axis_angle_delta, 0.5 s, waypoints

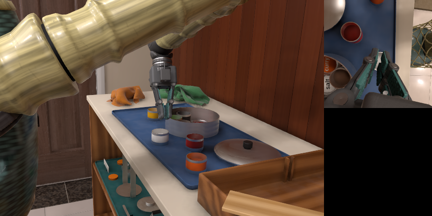R 584 21 103, -17 -39 -90, -92 39 0, 9. Camera 67 -747 386, 53 80 -28, 84 -54 3

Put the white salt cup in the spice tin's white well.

position: -1.6 -1.0 -1.0; rotation: -0.11 0.24 -0.97 2.0; gripper: 0.9
